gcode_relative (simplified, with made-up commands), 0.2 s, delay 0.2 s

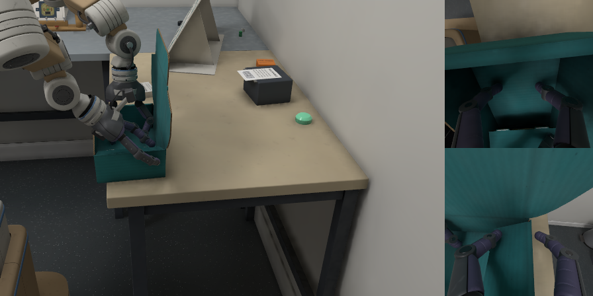R 522 -90 60, 73 4 -68, 6 -100 0, 57, tips 0 -38 146, 0 36 147. L 470 45 19, -1 -18 -98, 100 -2 -1, 57, tips 0 37 146, 0 -37 147. Base. Camera 479 -1021 636, 18 84 -52, 98 -18 5

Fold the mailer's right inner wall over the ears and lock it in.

T1 G91 G1 X-0.2 Y-2.1 Z-5.2 A0.1 B1.1 C-0.9 S46.9
T1 M100 (thumb) 0.0 2.2 -0.1
T1 M100 (index) 0.0 -2.6 0.0
T2 G91 G1 X0.0 Y0.0 Z0.0 A0.0 B0.0 C0.0 S61.3
